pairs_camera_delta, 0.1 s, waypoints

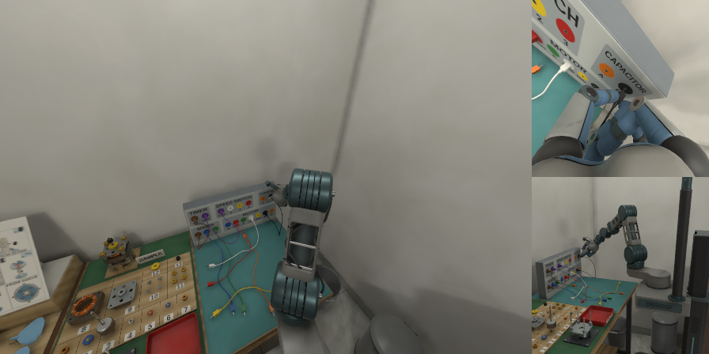R 46 113 937, -33 26 91, 89 -23 39, 7, tips 0 -17 158, -23 0 94, 0 9 157, 17 0 122. Base. Camera 761, 0 -86 -51

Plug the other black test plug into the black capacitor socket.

position x=-5 y=-3 z=+9 rotation rx=-0.4 ry=+0.0 rz=+0.0 grip=-7 thumb thumb_x=+0 thumb_y=+10 thumb_z=-5 index index_x=-1 index_y=+0 index_z=+6 middle middle_x=+0 middle_y=-14 middle_z=-8 ring ring_x=+8 ring_y=+0 ring_z=-13 | base forward=+0 left=+0 turn_left=+0.0
